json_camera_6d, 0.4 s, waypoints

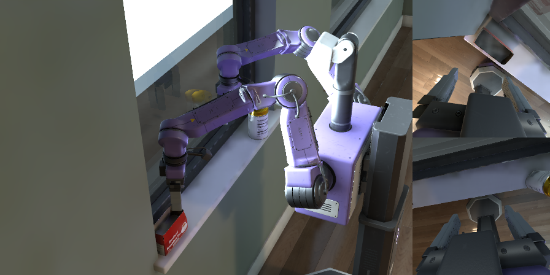R 83 -83 1949, 4 83 55, 46 -50 73, 94. L -82 167 1634, 3 84 54, 3 -54 84, 94. Camera 1240, -5 -83 -55
{"right": {"position": [0.083, -0.083, 1.949], "rotation": [-0.885, -0.224, 0.407, 0.463, -0.504, 0.729], "gripper": 0.094}, "left": {"position": [-0.082, 0.167, 1.634], "rotation": [-0.999, 0.007, 0.040, 0.029, -0.542, 0.840], "gripper": 0.094}}

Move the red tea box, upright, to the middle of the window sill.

{"right": {"position": [0.194, -0.121, 1.996], "rotation": [-0.885, -0.218, 0.411, 0.463, -0.507, 0.727], "gripper": 0.094}, "left": {"position": [-0.113, 0.201, 1.700], "rotation": [-0.809, 0.306, -0.502, -0.588, -0.411, 0.697], "gripper": 0.094}}
